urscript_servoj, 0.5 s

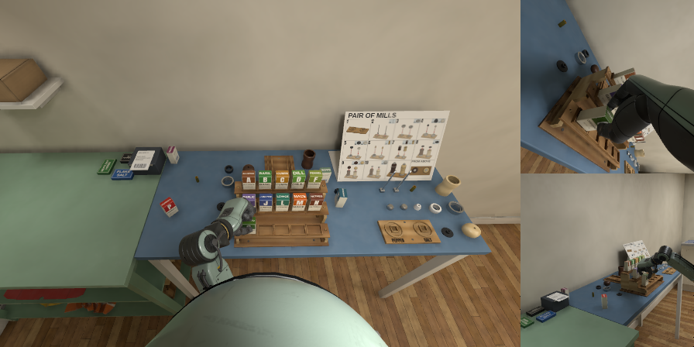R joints -36 -10 136 -46 -90 9, 461 72 125, 20 -48 -85, 98 7 19, 13, tips 20 33 148, 21 77 149, 9 54 76, -14 52 68. Torso joints 693. Base. Head 5 50. Camera 107 6 808, 64 5 -77, 8 -100 0
servoj([-0.6340, -0.1745, 2.3667, -0.8040, -1.5783, 0.1597])
rq_move(226)
set_thumb([0.020, 0.033, 0.148])
set_index([0.021, 0.077, 0.149])
set_middle([0.009, 0.054, 0.076])
set_ring([-0.014, 0.052, 0.068])
set_torso([0.693])
set_base([0.000, 0.000, 0.0000])
set_head([0.0798, 0.8787])

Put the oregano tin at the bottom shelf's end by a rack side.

servoj([-0.6335, -0.1844, 2.3518, -0.8035, -1.5591, 0.1770])
rq_move(255)
set_thumb([0.021, 0.050, 0.144])
set_index([0.023, 0.061, 0.145])
set_ring([-0.014, 0.051, 0.068])
